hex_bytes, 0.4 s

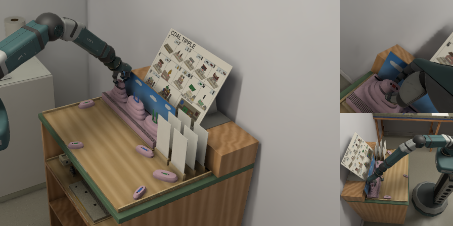R -149 1032 1851, -11 98 17, 75 -3 66, 14, tips 17 26 124, 15 65 125, 7 45 63. Camera 1161, 4 54 84, 100 -7 0

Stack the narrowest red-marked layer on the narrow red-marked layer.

7E87FD84580D7D07C7FFF800800800800800800800800800
